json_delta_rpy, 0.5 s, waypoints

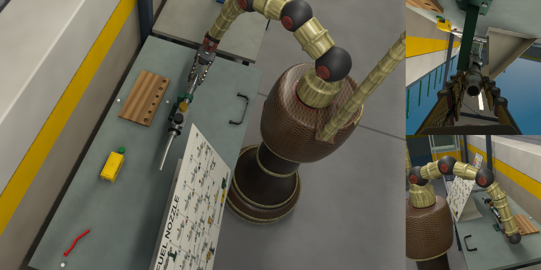R 544 -66 170, 7 100 1, -96 7 -25, 35. Base. Camera 406 936 1556, 2 -46 -89, -97 -23 9

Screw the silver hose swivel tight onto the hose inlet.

{"arm": {"position": {"x": 1.0, "y": 0.4, "z": -0.6}, "rotation": {"roll": 10.9, "pitch": 66.0, "yaw": 7.9}, "grip": 0.19}}
